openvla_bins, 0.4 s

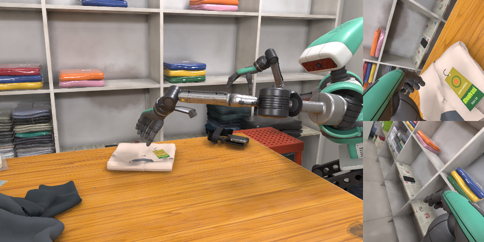R 293 -160 1624, -20 91 35, -89 -32 32, 96, tips 15 -12 123, 21 106 124, 4 106 125, -13 107 122, -28 104 102. L -130 66 1211, -44 88 15, 24 28 -93, 75, tips 15 -2 124, 21 -92 125, 4 -92 126, -12 -93 122, -28 -94 107. Camera 484, 1 -96 -27

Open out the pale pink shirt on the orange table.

128 128 128 128 128 128 255 128 128 128 128 128 128 128 128 128 128 128 128 128 128 128 119 158 148 124 149 140 201 128 128 128 128 128 128 128 128 128 128 128 128 128 128 128
